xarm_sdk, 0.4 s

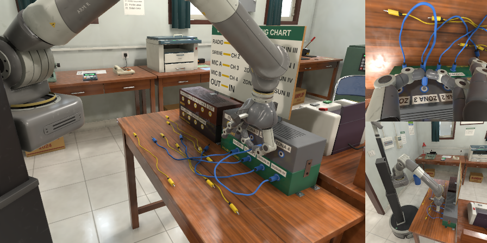R 379 -539 123, 13 6 -99, 63 76 13, 1, tips 0 -15 158, 30 106 170, 0 9 160, -30 106 170. Base. Camera -349 -600 494, 86 36 -37, 39 -92 0
arm.set_servo_cartesian([378.8, -538.9, 123.0, 172.6, 3.2, 139.9])
arm.set_gripper_position(6)
arm.move_thumb(0.0, -15.5, 158.4)
arm.move_index(30.3, 106.5, 170.2)
arm.move_middle(0.0, 8.8, 159.9)
arm.move_ring(-30.3, 105.7, 170.4)
base.move(0.0, 0.0, 0.0)

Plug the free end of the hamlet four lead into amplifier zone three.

arm.set_servo_cartesian([391.1, -547.1, 125.4, 172.8, 6.0, 145.6])
arm.set_gripper_position(0)
arm.move_thumb(0.0, -11.3, 155.5)
arm.move_index(30.3, 108.5, 169.2)
arm.move_middle(0.0, 4.1, 157.1)
arm.move_ring(-30.3, 108.7, 169.4)
base.move(-0.1, 0.0, 0.0)
